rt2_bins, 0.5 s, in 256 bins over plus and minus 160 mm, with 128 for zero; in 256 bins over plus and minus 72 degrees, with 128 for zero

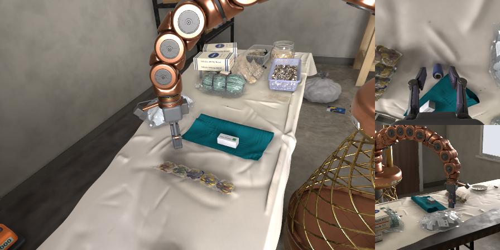R 650 291 27, 0 0 -100, 61 -79 0, 51. Camera 327 738 457, 43 -70 -57, -88 -46 -10

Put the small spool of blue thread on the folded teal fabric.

0 128 128 128 128 128 128 202
